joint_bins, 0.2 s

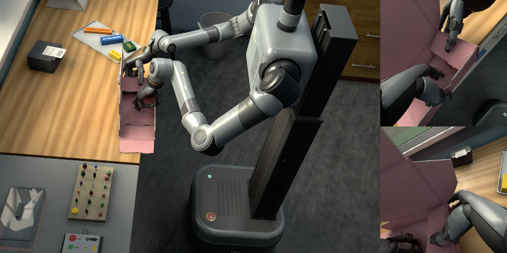R joints 4 41 -23 106 53 -41 63, 560 -166 816, 4 82 -57, 93 -25 -29, 48, tips 19 3 124, 28 90 125, 6 43 69, -13 41 61. L joints 38 18 -62 99 30 -90 61, 457 -56 802, -39 9 -92, -90 19 40, 53, tips 26 -39 123, 29 -106 123, 6 -112 122, -12 -32 90. Torso joints 657. Base. Camera 445 1206 2095, -8 -67 -74, -99 -1 11

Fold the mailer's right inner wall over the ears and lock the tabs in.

125 126 128 129 121 132 129 120 128 127 128 128 129 129 128 128 129 128 128 129 128 128 128 128 128 128 128 101 128 128 128 128 128 128 128 128 128 128 128 128 128 128 128 128
